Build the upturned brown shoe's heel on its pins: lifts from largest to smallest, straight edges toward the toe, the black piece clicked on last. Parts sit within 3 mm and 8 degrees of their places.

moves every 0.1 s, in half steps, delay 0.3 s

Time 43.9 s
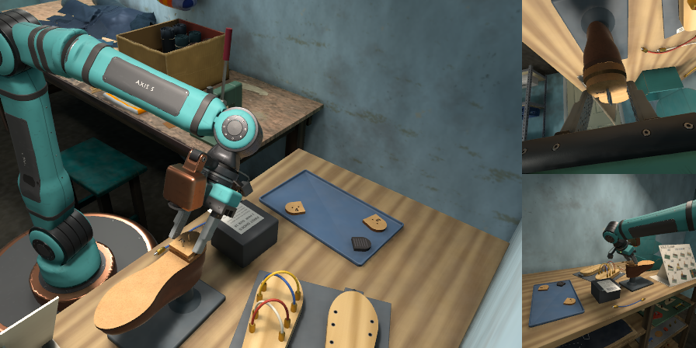C535 R469644392459572444581500441049

R497526500
R497498500502500499500
hold
hold
hold
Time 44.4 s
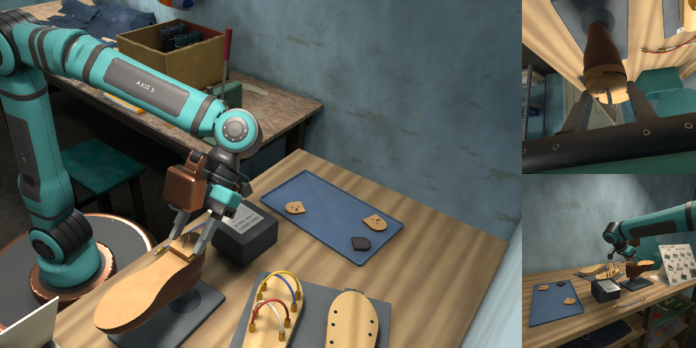C535 R469645392459571443581499441049

hold
hold
R497498502500500500518
hold
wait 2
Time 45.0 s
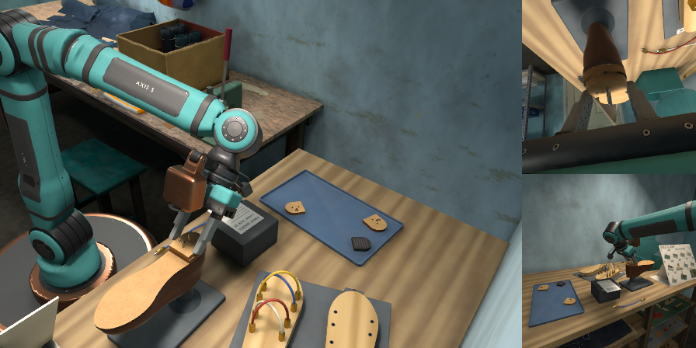C535 R470645392459572444581500441049

hold
R497498500
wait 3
R500480503
R504462505
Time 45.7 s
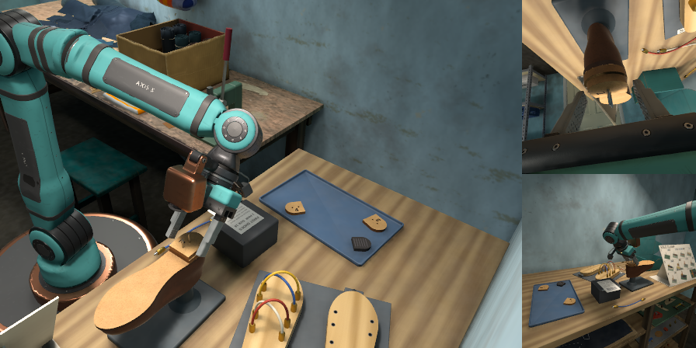C535 R469645392459572444581500441067

R522442516
R544434530500496500500
R574446547500488500500
R593466561500478500500
R607490567500470500500
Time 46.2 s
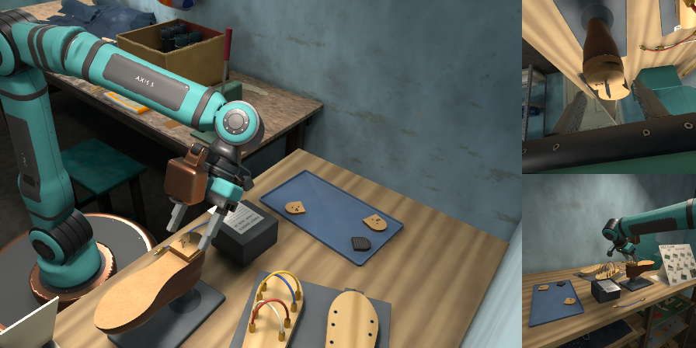C535 R471640393459572444581500441067

R611504569500464500500
R612516570502460499500
R611524569502458499495
R612528569501458497500
